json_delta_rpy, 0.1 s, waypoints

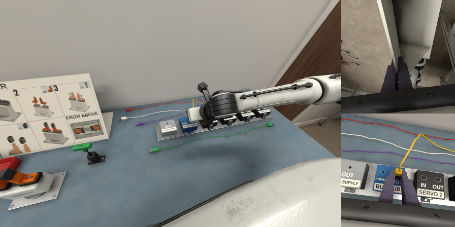R 461 -259 916, 58 -7 -81, -12 -99 0, 15. L 17 616 808, -21 -49 -85, 96 5 -27, 3. Base. Head -20 46. Camera 144 -27 1333, 66 -24 -72, -34 -94 0

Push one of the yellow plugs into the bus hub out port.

{"right": {"position": {"x": 0.1, "y": 0.0, "z": -9.2}, "rotation": {"roll": 0.7, "pitch": 1.4, "yaw": -0.5}, "grip": 0.00}, "left": {"position": {"x": 0.8, "y": -1.1, "z": 1.9}, "rotation": {"roll": 0.0, "pitch": 0.2, "yaw": 0.2}, "grip": 0.00}, "base": {"forward": 0.1, "left": -0.1, "turn_left": 0.0}, "head": {"pan": 0.1, "tilt": -0.1}}
